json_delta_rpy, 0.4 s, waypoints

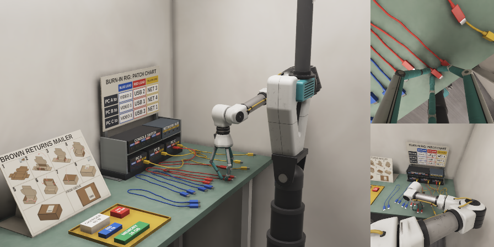R 377 -248 15, -4 -1 -100, -94 -35 4, 20, tips 0 -11 200, 19 12 200, -13 7 200. Base. Camera -510 1583 781, 50 -83 -25, -86 -51 0

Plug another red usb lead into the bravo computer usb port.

{"arm": {"position": {"x": 0.7, "y": -0.7, "z": -3.0}, "rotation": {"roll": 0.0, "pitch": -0.1, "yaw": 0.0}, "thumb": {"thumb_x": 0.0, "thumb_y": -0.1, "thumb_z": -0.2}, "index": {"index_x": -0.4, "index_y": 0.0, "index_z": 0.4}, "middle": {"middle_x": -0.1, "middle_y": 0.1, "middle_z": 0.0}}, "base": {"forward": 0.2, "left": 0.0, "turn_left": 0.0}}
